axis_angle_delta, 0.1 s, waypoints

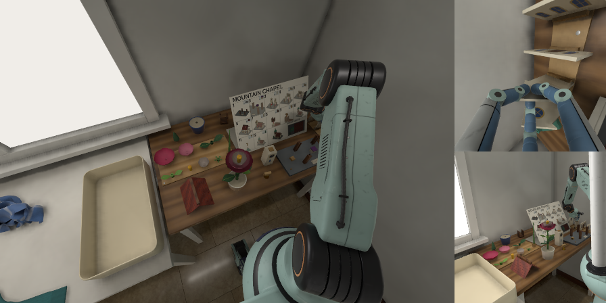R 489 -512 106, 7 -76 -65, 45 61 -66, 6, tips 0 -10 146, 9 5 146, -12 7 147. Base. Camera 38 189 763, 52 -17 -84, -31 -95 0

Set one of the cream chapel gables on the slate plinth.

position: 0.0 0.0 0.0; rotation: 0.02 0.00 1.00 0.5; gripper: 0.0; thumb: 0.0 1.1 -0.7; index: -1.7 -0.9 -1.1; middle: 1.9 -1.1 -1.2
base: -0.1 0.0 0.0
